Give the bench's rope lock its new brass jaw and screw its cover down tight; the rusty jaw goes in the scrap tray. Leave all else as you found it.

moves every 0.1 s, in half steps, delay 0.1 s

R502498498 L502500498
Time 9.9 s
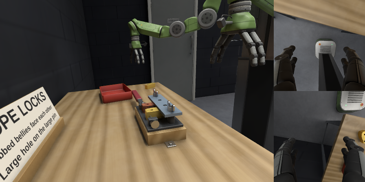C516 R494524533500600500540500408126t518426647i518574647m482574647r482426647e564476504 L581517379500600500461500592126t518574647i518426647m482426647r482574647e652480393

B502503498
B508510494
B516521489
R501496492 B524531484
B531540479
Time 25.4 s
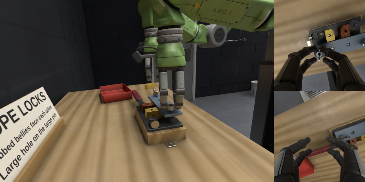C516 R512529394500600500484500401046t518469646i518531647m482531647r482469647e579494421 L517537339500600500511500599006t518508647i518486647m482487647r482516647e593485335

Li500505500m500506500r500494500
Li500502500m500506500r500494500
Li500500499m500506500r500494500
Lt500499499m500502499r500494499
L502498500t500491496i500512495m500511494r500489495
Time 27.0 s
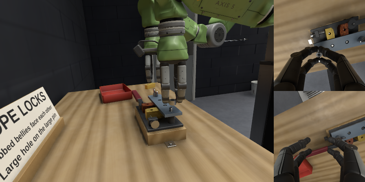C516 R512529386500600500483500401046t518469646i518531647m482531647r482469647e577492418 L520532335500600500511500599000t519503646i518490645m482494646r482507646e597484333

R502514428 L566502422
R502526452498502502500 L558532432
R502534478 L544562452
R500530496 L524582476
R500518502 L508586494
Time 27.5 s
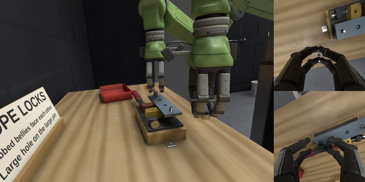C516 R512535373500600500481500402046t518469646i518531647m482531647r482469647e574496413 L533540319500600501511499599000t519503646i518490645m482494646r482507646e609488331

R500508504 L500574502
R502504504500500500500 L502558502
L502538500
L502522500
R502498500
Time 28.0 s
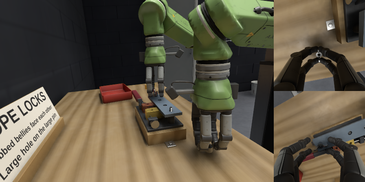C516 R512538373500600500481500402046t518469646i518531647m482531647r482469647e574497414 L533556319500600500511500599000t519503646i518490645m482494646r482507646e609493331

L502502502
L502500502
hold
hold
R536496512 Lt500482490i500526486m500526484r500475485
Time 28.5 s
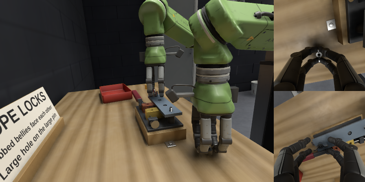C516 R512537373500600500481500402046t518469646i518531647m482531647r482469647e574497414 L533557319500600500511500599000t519503646i518490645m482494646r482507646e610493332

R566496524 Lt500499500i500501500m500501500r500499500
R560498542 Lt500501500i500499500m500499500r500501500
R528498554 Lt500501500i500499500m500499500r500501500
R478498556 Lt500501499i500499499m500499499r500501499
R436500546m500496499 L500500500t500502499i500498499m500498499r500502499
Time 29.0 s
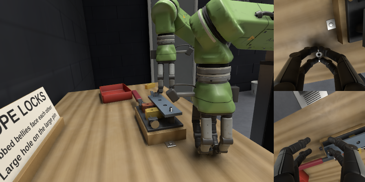C516 R522537382499600499481499402046t518469646i518531647m482535647r482469647e584499420 L534556319500600500511500599002t519506647i518488646m482492647r482510646e610493332

R412500524m500495499 L498490500t500511500i500491500m500491500r500508500
R410500498 L498474500500496500500t500517500i500486500m500485500r500514500
R438500464m500499500 L500458500500476500500t500519501i500483501m500483501r500517501
R474498440m500501500 L504446500500454500500t500517501i500482501m500482501r500518501
R528498434i500503500 L504444500500428500500t500513500i500486500m500485500r500514500
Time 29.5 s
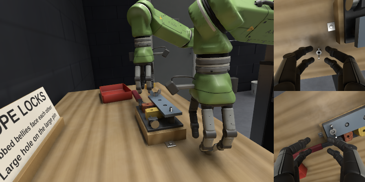C516 R502537380500600500481500402044t518469646i518529646m482530646r482469647e569495414 L533549319500600500494500600043t519528647i518469646m482473647r482528647e610491332

R570496446i500504500 L504448500500410500500i500492500
R594496482 L504454500500402500500i500498500r500504500
R592496518 L504454502500402500500i500501500
R564498544i500500501 L500456504500400498500t500501500
R528500556i500499500m500499500 L496458504500400498500
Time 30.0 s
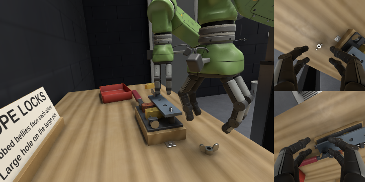C516 R521536378499600500481500402048t518469646i518532647m482534646r482469647e582498419 L534537319499600500420499560057t519536647i518463646m482463646r482536647e608490331

R476502556i500499500e500486516 L490462502500404500500e488500498
R436502548m500496500 L482464504500412500500
R412500526 L476476504500426498500
R410500498m500497500 L472490504500442498500
R436498464m500499500 L476498504500462500500
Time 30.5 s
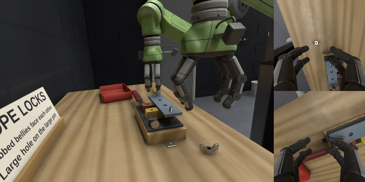C516 R506537386500600500481500402045t518469646i518530646m482530647r482469647e573495418 L529529319500600500400500491057t519536647i518463646m482463646r482536647e601490330

R474498438m500501500 L484498504500478500500
R528498434
R572496448i500503501
R594496482
R594496518i500502500
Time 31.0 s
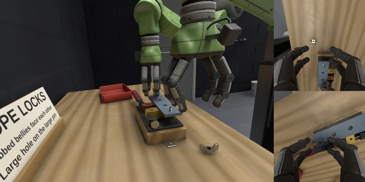C516 R514537374499600500481500402047t518469646i518532647m482531647r482469647e576495415 L526529320500600500402500482057t519536647i518463646m482463646r482536647e599490330

R564498544i500500499
R526500556i500499500
R476500556m500497500
R436500548
R412500526m500495499
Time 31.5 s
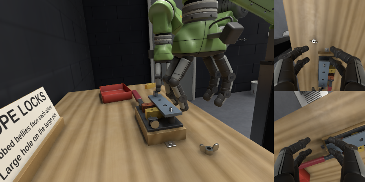C516 R516536386500600499481499402046t518469646i518531647m482532647r482469647e581496420 L527529320500600500402500482057t519536647i518463646m482463646r482536647e599490330

R410500498
R438498464m500499500
R474496440i500502500m500501500
R528498434
R570498446i500504500
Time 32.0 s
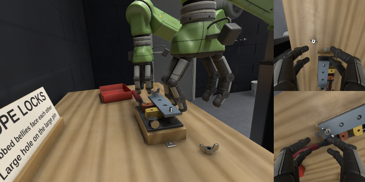C516 R504536377500600500481500402044t518469646i518529646m482531646r482469647e570494413 L526529320500600500402500482057t519536647i518463646m482463646r482536647e599490330

R592498482
R594498518
R566498544i500499500
R528500556i500499500m500499500
R474500556
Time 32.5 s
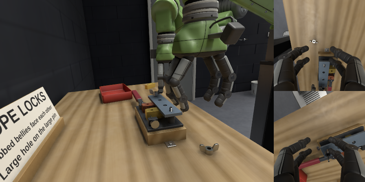C516 R522536381499600499481499402047t518469646i518532647m482534647r482469647e584497420 L527529320500600500402500482057t519536647i518463646m482463646r482536647e599490330

R436500548
R412500526m500496500
R410500498
R438498464m500499500
R476496438m500501500
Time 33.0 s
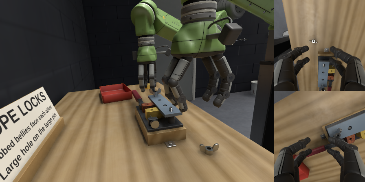C516 R503536384500600500481500402046t518469646i518531647m482530647r482469647e570494416 L526529320500600500402500482057t519536647i518463646m482463646r482536647e599490330

R528496434m500501500
R564496446
R554498470
R522498490
hold
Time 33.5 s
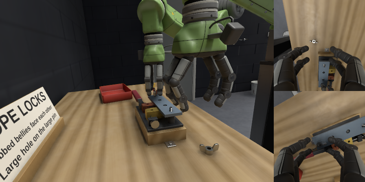C516 R511536373499600500481500402046t518469646i518531647m482531647r482469647e574495413 L527529320500600500402500482057t519536647i518463646m482463646r482536647e599490330

R498500502
hold
L502498500
R524498508
R562498520
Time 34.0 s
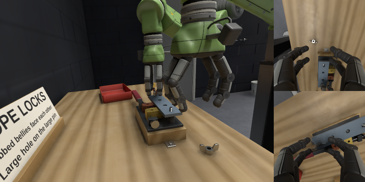C516 R512536373500600500481500402046t518469646i518531647m482531647r482469647e575495414 L526529320500600500402500482057t519536647i518463646m482463646r482536647e599490330

R572498526
R546496520
R502498504
R468500480
R450502474
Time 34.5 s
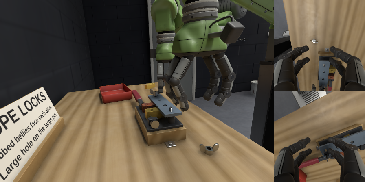C516 R519536375500600500481500402046t518469646i518531647m482531647r482469647e580497416 L527529320500600500402500482057t519536647i518463646m482463646r482536647e599490330

R450504482
R466504496
R486500502
hold
hold
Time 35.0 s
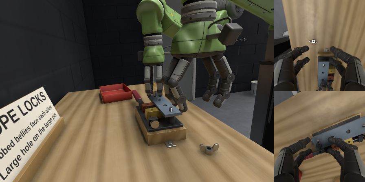C516 R511537373500600500481500402046t518469646i518531647m482531647r482469647e573495413 L526529320500600500402500482057t519536647i518463646m482463646r482536647e599490330

hold
hold
hold
hold
R502496500500488500500t500502500i500497500m500497500r500503500
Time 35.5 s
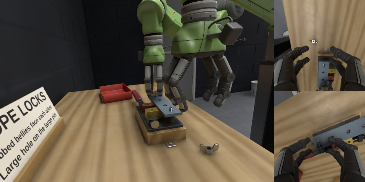C516 R511537373500600500481500402046t518469646i518531647m482531647r482469647e573495413 L526529320500600500402500482057t519536647i518463646m482463646r482536647e599490330

R502496500500476500500t500504500i500495500m500495500r500505500
R500498500500480500500t500504500i500495500m500495500r500505500
R500500502t500504500i500495500m500495500r500505500
Rt500504500i500495500m500495500r500505500
Rt500504500i500495500m500495500r500505500
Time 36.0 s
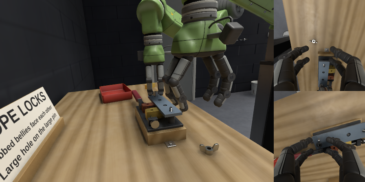C516 R510537373500600500493500400034t518475646i518524647m482524646r482476647e573495413 L526529320500600500402500482057t519536647i518463646m482463646r482536647e599490330

Rt500504500i500495500m500495500r500505500
Rt500504500i500495500m500495500r500505500
Rt500504500i500495500m500495500r500505500
Rt500504500i500495500m500495500r500505500
Rt500504500i500495500m500495500r500505500
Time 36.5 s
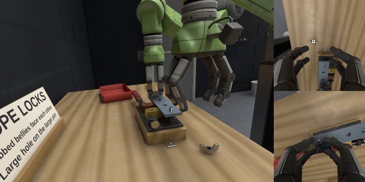C516 R511537373500600500493500400021t518480646i518518647m482518647r482483647e573495413 L526529320500600500402500482057t519536647i518463646m482463646r482536647e599490330

Rt500504500i500495500m500495500r500505500
Rt500504500i500495500m500495500r500505500
Rt500504500i500495500m500495500r500505500
Rt500504500i500495500m500495500r500505500
Rt500504500i500495500m500495500r500505500
